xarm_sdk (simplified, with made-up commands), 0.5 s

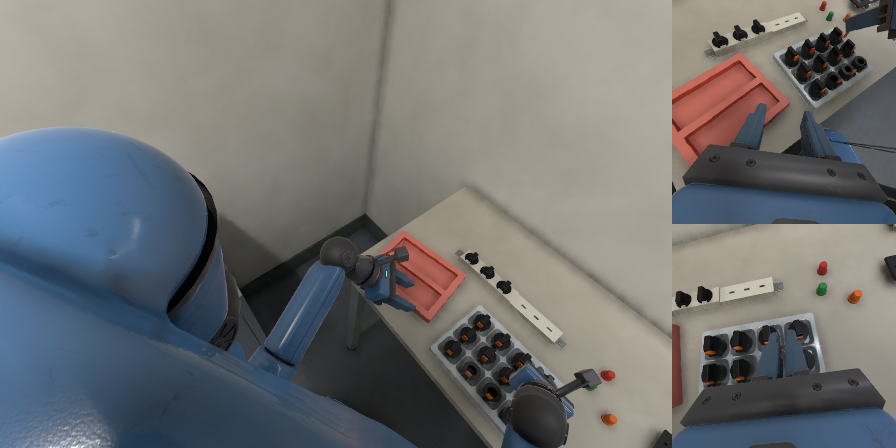R 466 -206 868, 67 -18 -72, -27 -96 0, 11. L 438 108 897, 39 -62 -68, -85 -53 0, 49. Base. Camera 88 46 1603, 47 37 -80, 62 -78 0
right.set_servo_cartesian([466.1, -205.7, 868.3, -179.8, -43.6, -15.7])
right.set_gripper_position(99)
left.set_servo_cartesian([438.2, 108.0, 897.1, 179.9, -47.3, -57.7])
left.set_gripper_position(447)
base.move(0.0, 0.0, 0.0)

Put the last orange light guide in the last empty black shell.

right.set_servo_cartesian([376.5, -204.2, 855.9, -180.1, -43.6, -15.5])
right.set_gripper_position(73)
base.move(0.0, -0.1, 0.0)
